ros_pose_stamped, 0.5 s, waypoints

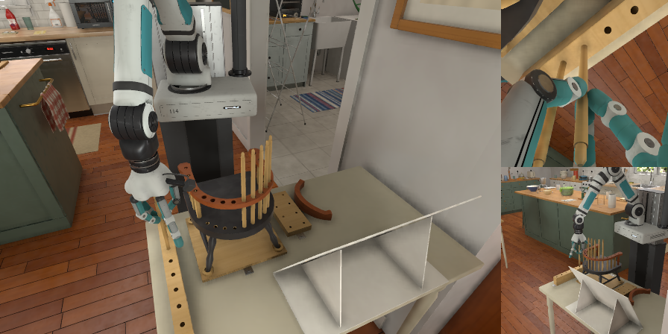R 494 -82 183, 0 0 -100, 19 -98 0, 3, tips 0 -10 145, 106 -34 135, 5 7 146, -6 8 146, -105 -34 136. Base. Camera 996 66 662, -81 12 -58, 15 99 0
pose: {position: {x: 0.4940, y: -0.0816, z: 0.1830}, orientation: {x: -0.996, y: -0.095, z: -0.001, w: 0.001}}
gripper: {position: 0.0030}
thumb: {thumb_x: 0.0000, thumb_y: -0.0102, thumb_z: 0.1454}
index: {index_x: 0.1058, index_y: -0.0342, index_z: 0.1354}
middle: {middle_x: 0.0050, middle_y: 0.0068, middle_z: 0.1457}
ring: {ring_x: -0.0057, ring_y: 0.0081, ring_z: 0.1458}
little: {little_x: -0.1052, little_y: -0.0341, little_z: 0.1357}
base: {forward: 0.0000, left: 0.0000, turn_left: 0.000}

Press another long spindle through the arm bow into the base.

pose: {position: {x: 0.4944, y: -0.0806, z: 0.2783}, orientation: {x: -0.990, y: -0.143, z: -0.002, w: 0.000}}
gripper: {position: 0.0031}
thumb: {thumb_x: 0.0000, thumb_y: 0.0108, thumb_z: 0.1304}
index: {index_x: 0.0996, index_y: -0.0321, index_z: 0.1401}
middle: {middle_x: -0.0061, middle_y: -0.0082, middle_z: 0.1327}
ring: {ring_x: 0.0052, ring_y: -0.0089, ring_z: 0.1318}
little: {little_x: -0.0934, little_y: -0.0302, little_z: 0.1438}
